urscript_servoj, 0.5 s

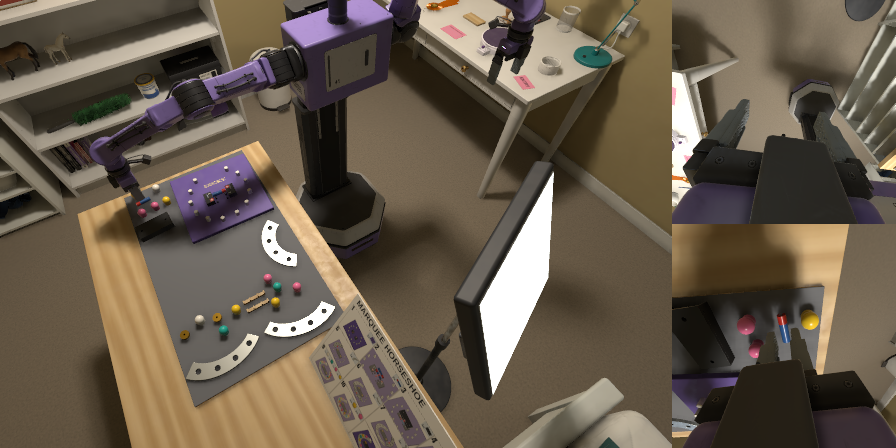R joints 128 67 -81 59 72 -73 -11, 29 -810 56, 0 0 -100, -99 -10 0, 21. L joints 160 -16 -37 105 50 -82 -19, 438 391 307, 0 0 -100, 0 -100 0, 94. Torso joints 737. Base. Camera 1102 -620 1060, -49 27 -83, 52 86 -3
servoj([2.2339, 1.1697, -1.4216, 1.0381, 1.2545, -1.2788, -0.1928]) # right
rq_move(199) # right
servoj([2.7864, -0.2757, -0.6404, 1.8366, 0.8660, -1.4253, -0.3276]) # left
rq_move(0) # left
set_torso([0.737])
set_base([0.000, 0.000, 0.0000])

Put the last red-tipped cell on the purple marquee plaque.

servoj([2.1926, 1.2398, -1.3130, 0.9813, 1.1855, -1.2213, -0.1673]) # right
servoj([2.7852, -0.2743, -0.6409, 1.8356, 0.8658, -1.4250, -0.3282]) # left
